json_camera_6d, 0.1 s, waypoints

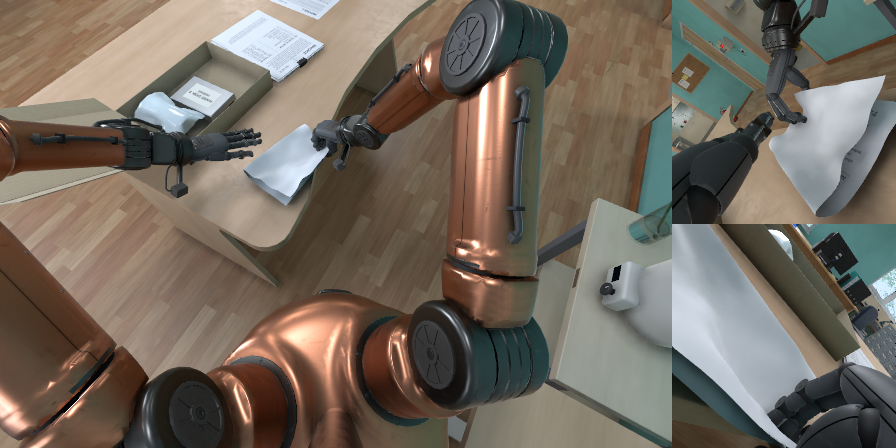R -32 -190 808, -12 34 93, -74 -65 14, 16, tips 13 26 104, 18 53 105, 3 55 105, -11 50 103. L -235 -132 710, 16 31 94, -76 65 -9, 25, tips 47 -87 63, 22 -121 82, 3 -129 85, -15 -123 81. Camera 1400, 0 -44 -90
{"right": {"position": [-0.032, -0.190, 0.808], "rotation": [-0.658, 0.674, -0.336, -0.743, -0.654, 0.143], "gripper": 0.016, "thumb": [0.013, 0.026, 0.104], "index": [0.018, 0.053, 0.105], "middle": [0.003, 0.055, 0.105], "ring": [-0.011, 0.050, 0.103]}, "left": {"position": [-0.235, -0.132, 0.710], "rotation": [0.631, 0.698, -0.338, -0.759, 0.645, -0.085], "gripper": 0.025, "thumb": [0.047, -0.087, 0.063], "index": [0.022, -0.121, 0.082], "middle": [0.003, -0.129, 0.085], "ring": [-0.015, -0.123, 0.081]}}

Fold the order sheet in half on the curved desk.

{"right": {"position": [-0.031, -0.192, 0.807], "rotation": [-0.658, 0.673, -0.337, -0.752, -0.612, 0.246], "gripper": 0.015, "thumb": [0.013, 0.025, 0.104], "index": [0.017, 0.053, 0.104], "middle": [0.003, 0.053, 0.105], "ring": [-0.011, 0.049, 0.103]}, "left": {"position": [-0.234, -0.133, 0.710], "rotation": [0.638, 0.692, -0.337, -0.753, 0.651, -0.089], "gripper": 0.025, "thumb": [0.047, -0.087, 0.063], "index": [0.023, -0.120, 0.083], "middle": [0.003, -0.129, 0.086], "ring": [-0.015, -0.122, 0.081]}}
